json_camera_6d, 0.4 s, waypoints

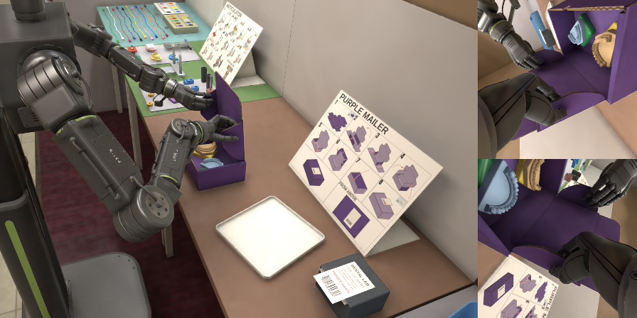R -12 -65 1170, 92 25 30, -10 -59 80, 0, tips 13 34 103, 17 44 104, 3 46 104, -11 46 102, -23 44 92. L -104 -179 1317, 84 8 53, -40 -57 72, 0, tips 12 -30 104, 18 -41 104, 3 -42 103, -10 -46 102, -23 -41 91. Base. Camera 807, 6 -80 -59
{"right": {"position": [-0.012, -0.065, 1.170], "rotation": [-0.380, 0.764, 0.521, -0.096, -0.593, 0.799], "gripper": 0.000, "thumb": [0.013, 0.034, 0.103], "index": [0.017, 0.044, 0.104], "middle": [0.003, 0.046, 0.104], "ring": [-0.011, 0.046, 0.102], "little": [-0.023, 0.044, 0.092]}, "left": {"position": [-0.104, -0.179, 1.317], "rotation": [-0.360, 0.819, 0.446, -0.396, -0.567, 0.722], "gripper": 0.000, "thumb": [0.012, -0.030, 0.104], "index": [0.018, -0.041, 0.104], "middle": [0.003, -0.042, 0.103], "ring": [-0.010, -0.046, 0.102], "little": [-0.023, -0.041, 0.091]}, "base": [0.000, 0.000, 0.000]}

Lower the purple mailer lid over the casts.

{"right": {"position": [-0.046, -0.040, 1.170], "rotation": [-0.313, 0.788, 0.530, -0.169, -0.596, 0.785], "gripper": 0.000, "thumb": [0.016, 0.050, 0.095], "index": [0.017, 0.035, 0.100], "middle": [0.003, 0.044, 0.103], "ring": [-0.010, 0.043, 0.101], "little": [-0.023, 0.044, 0.092]}, "left": {"position": [-0.128, -0.155, 1.316], "rotation": [-0.278, 0.841, 0.463, -0.505, -0.538, 0.675], "gripper": 0.000, "thumb": [0.014, -0.048, 0.097], "index": [0.016, -0.030, 0.099], "middle": [0.003, -0.040, 0.102], "ring": [-0.010, -0.045, 0.101], "little": [-0.023, -0.041, 0.091]}, "base": [0.000, 0.000, 0.000]}
